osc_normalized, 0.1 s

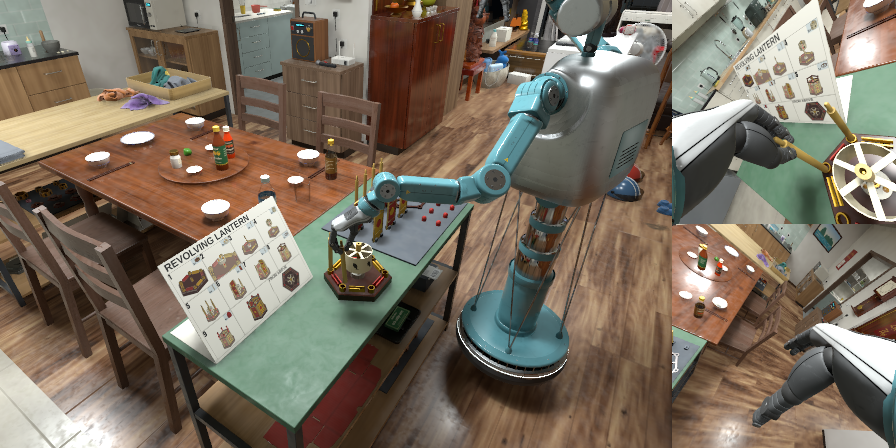R 460 -108 691, 0 0 -100, 100 0 0, 96, tips 15 -12 123, 21 106 124, 4 106 125. L 208 810 192, 1 3 -100, -42 -91 -3, 5, tips 15 -40 124, 22 -62 127, 4 -58 126. Base. Camera -550 1433 927, 65 -51 -55, -62 -79 0

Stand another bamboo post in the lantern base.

[0.000, 0.000, 0.000, 0.000, 0.000, 0.000, -1.00, 0.000, 0.000, 0.000, 0.000, 0.000, 0.000, 0.000, 0.000, 0.000, 0.001, 0.001, -0.005, 0.000, 0.000, 0.000, 1.00, 0.000, 0.000, 0.000, 0.000, 0.000, 0.000, 0.000, 0.000, 0.000, 0.000, 0.000, 0.000]
